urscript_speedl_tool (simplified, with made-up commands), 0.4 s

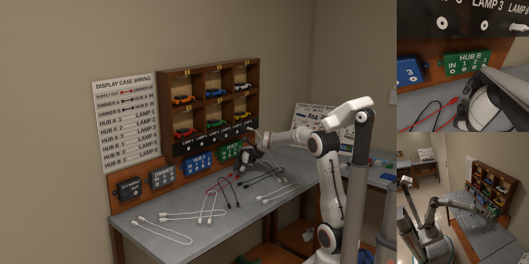R 178 803 1758, -50 87 -4, -7 1 100, 17, tips 24 39 155, 24 94 157, 9 61 106, -14 57 93, -30 56 85. Base. Camera 835, -1 31 95, 100 4 0

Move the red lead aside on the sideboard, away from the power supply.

speedl(in_tool([0.038, 0.008, 0.082, 0.00, 0.00, 0.00]), a=5)
rq_move(222)
set_thumb([0.000, 0.000, 0.000])
set_index([0.000, 0.000, 0.000])
set_middle([0.000, 0.000, 0.000])
set_ring([0.000, 0.000, 0.000])
set_little([0.000, 0.000, 0.000])
set_base([0.000, 0.000, 0.000])
